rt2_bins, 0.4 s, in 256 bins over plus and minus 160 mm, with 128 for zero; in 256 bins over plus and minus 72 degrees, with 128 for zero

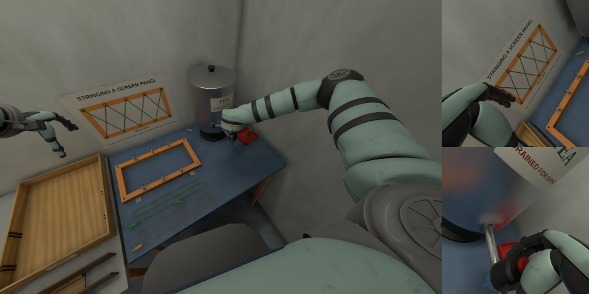R 534 -228 152, 0 1 -100, 80 -60 0, 37, tips 8 14 104, 23 62 106, 5 65 106. L 469 292 356, 0 0 -100, -100 0 0, 81, tips 13 10 103, 18 -89 104, 3 -90 105. Head -17 49. Camera 95 -22 666, 59 -20 -79, -30 -95 2

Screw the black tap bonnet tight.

0 126 128 159 128 128 128 98 130 121 127 128 135 128 128 135 127 128 128 128 128 128 128 0 128 128 128 128 128 128 128 128 128 128 128
